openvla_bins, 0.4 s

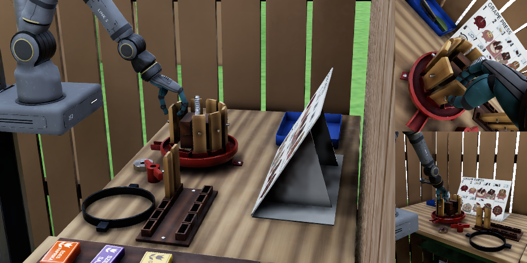R -71 -59 1658, 3 93 36, 96 7 -26, 28, tips 13 19 104, 20 60 106, 6 60 105. Base. Camera 670, -4 -94 -35

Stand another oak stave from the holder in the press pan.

127 104 117 128 128 128 91 128 128 128 128 128 128 128 128 128 128 128 128
